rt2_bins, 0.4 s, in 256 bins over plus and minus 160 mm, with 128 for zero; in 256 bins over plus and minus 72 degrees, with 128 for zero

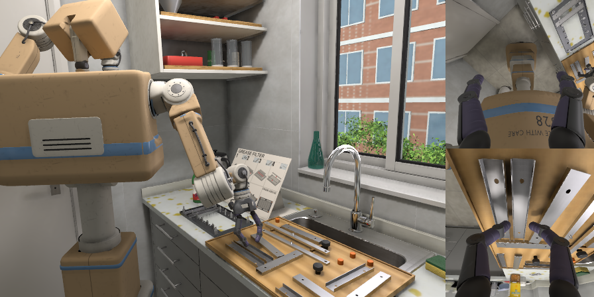R 72 -495 56, -25 -17 -95, 56 -83 0, 32, tips 0 -24 146, 0 24 147. L 284 14 504, 0 0 -100, 0 -100 0, 126, tips 0 75 146, 0 -74 147. Base. Camera -894 -419 552, 99 1 -17, 0 -100 -4

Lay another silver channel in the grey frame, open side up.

0 130 125 120 128 128 128 191 128 128 128 128 128 128 128 128 128 128 128 128 0 128 128 128 128 128 128 128 128 128
